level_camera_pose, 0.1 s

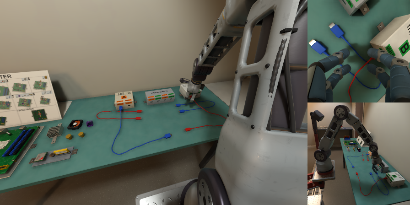R 246 428 577, 5 94 32, 40 -32 86, 34, tips 19 -25 147, 18 25 147, -18 25 147, -18 -25 147. Base. Head -13 40. Camera 514, 0 64 77, 100 0 0
R562607394505594532540468586034t500500500i500500500m500500500r500500500 B500500500 E500500

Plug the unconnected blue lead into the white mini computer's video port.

R557608393503595531511469594034 E501499
